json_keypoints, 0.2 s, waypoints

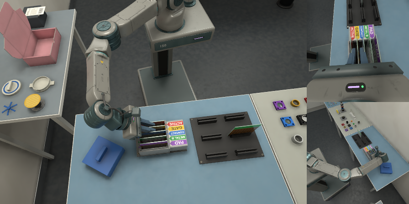R 629 -235 103, 9 68 -72, 99 -13 0, 13. Camera 889 -252 777, -48 7 -88, 23 97 -5
{"arm": {"points": [618.8, -316.6, 189.7, 613.1, -232.4, 102.7, 645.4, -236.6, 102.7]}}

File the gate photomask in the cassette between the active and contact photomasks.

{"arm": {"points": [618.0, -317.2, 205.5, 613.8, -233.0, 118.6, 646.0, -237.7, 118.5]}}
